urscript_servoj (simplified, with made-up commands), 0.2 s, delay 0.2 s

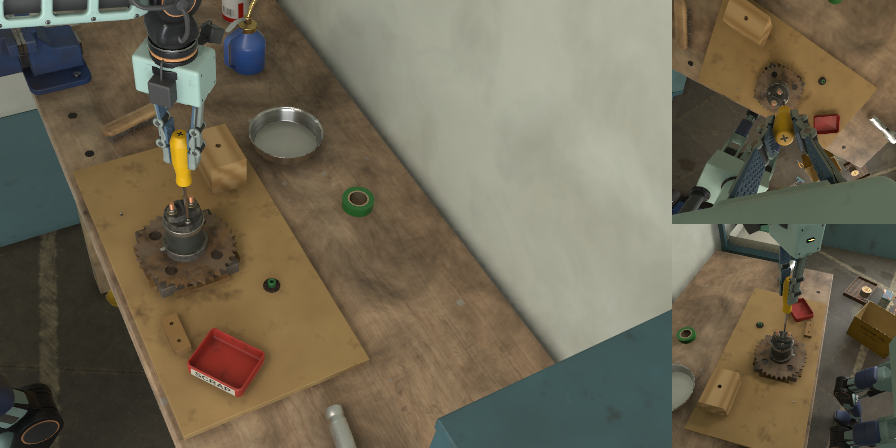R joints -17 9 -14 92 2 80 -43, 467 37 289, -1 0 -100, 72 -70 0, 26. Torso joints 356. Camera 225 -786 1125, 35 55 -76, 89 -46 8
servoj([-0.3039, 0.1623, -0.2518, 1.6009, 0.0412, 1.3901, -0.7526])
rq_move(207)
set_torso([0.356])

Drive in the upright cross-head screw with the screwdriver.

servoj([-0.2295, 0.1590, -0.1626, 1.6010, 0.0196, 1.3921, -1.6354])
rq_move(255)
